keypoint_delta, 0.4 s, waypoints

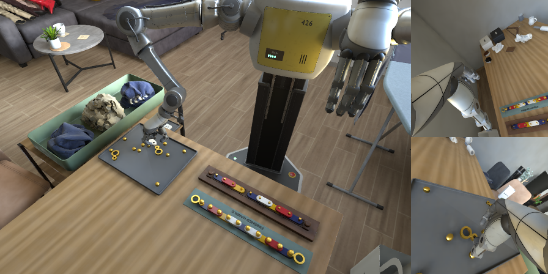R -225 813 778, 0 100 -1, -93 0 -36, 19, tips 16 26 122, 17 76 124, 7 47 80, -11 43 71. L 251 281 412, 0 100 0, 37 0 93, 104, tips 9 10 133, 25 -112 135, 6 -113 135, -11 -113 131. Base. Camera 863, -1 71 71, 100 1 0

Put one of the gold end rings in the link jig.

R500532500495500498505500502t500504500i501495499m500501500r500500499 L500500501500500499500500499 B500500500
